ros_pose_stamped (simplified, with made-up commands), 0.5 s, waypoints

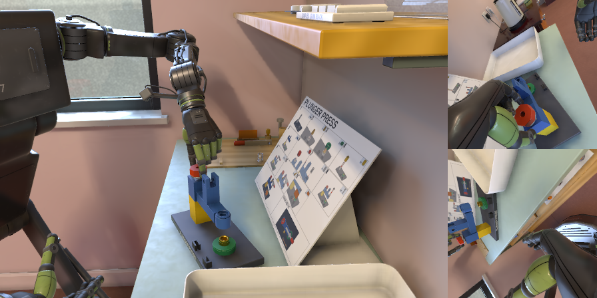R 402 -178 102, -37 91 17, 34 30 -89, 96, tips 15 -12 123, 21 106 124, 4 106 125, -13 107 122, -28 104 102. L 469 143 156, -1 0 -100, -75 67 1, 32, tips 15 -14 124, 15 -79 125, 7 -43 74, -10 -40 66, -21 -39 59. Base. Camera 859 -511 504, -41 83 -37, 90 43 -3
right_pose: {position: {x: 0.4020, y: -0.1776, z: 0.1016}, orientation: {x: -0.589, y: -0.261, z: -0.024, w: 0.764}}
right_gripper: {position: 0.0960}
right_thumb: {thumb_x: 0.0149, thumb_y: -0.0120, thumb_z: 0.1231}
right_index: {index_x: 0.0211, index_y: 0.1056, index_z: 0.1242}
right_middle: {middle_x: 0.0039, middle_y: 0.1063, middle_z: 0.1253}
right_ring: {ring_x: -0.0125, ring_y: 0.1067, ring_z: 0.1216}
right_little: {little_x: -0.0281, little_y: 0.1044, little_z: 0.1022}
left_pose: {position: {x: 0.4688, y: 0.1432, z: 0.1564}, orientation: {x: 0.409, y: -0.913, z: -0.004, w: 0.003}}
left_gripper: {position: 0.0319}
left_thumb: {thumb_x: 0.0155, thumb_y: -0.0144, thumb_z: 0.1241}
left_index: {index_x: 0.0148, index_y: -0.0792, index_z: 0.1254}
left_middle: {middle_x: 0.0066, middle_y: -0.0434, middle_z: 0.0743}
left_ring: {ring_x: -0.0098, ring_y: -0.0401, ring_z: 0.0656}
left_little: {little_x: -0.0214, little_y: -0.0388, little_z: 0.0592}
base: {forward: 0.0000, left: 0.0000, turn_left: 0.000}

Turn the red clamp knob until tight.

right_pose: {position: {x: 0.4021, y: -0.1778, z: 0.1016}, orientation: {x: -0.590, y: -0.261, z: -0.024, w: 0.764}}
left_pose: {position: {x: 0.4708, y: 0.1435, z: 0.1563}, orientation: {x: 0.756, y: -0.655, z: -0.002, w: 0.000}}
left_gripper: {position: 0.0242}
left_thumb: {thumb_x: 0.0145, thumb_y: -0.0194, thumb_z: 0.1241}
left_index: {index_x: 0.0148, index_y: -0.0742, index_z: 0.1254}
left_middle: {middle_x: 0.0066, middle_y: -0.0435, middle_z: 0.0744}
left_ring: {ring_x: -0.0099, ring_y: -0.0402, ring_z: 0.0657}
left_little: {little_x: -0.0212, little_y: -0.0388, little_z: 0.0593}
